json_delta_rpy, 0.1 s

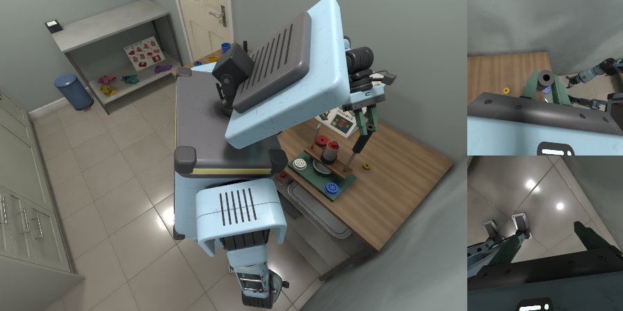R 118 -300 393, 0 0 -100, -2 -100 0, 110. L 470 -17 1189, 13 -69 -71, -98 -18 0, 27. Base. Camera 31 -427 1716, 2 60 -80, 99 -14 -8

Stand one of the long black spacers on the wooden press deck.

{"left": {"position": {"x": 0.0, "y": 0.0, "z": -11.0}, "grip": 0.20}}
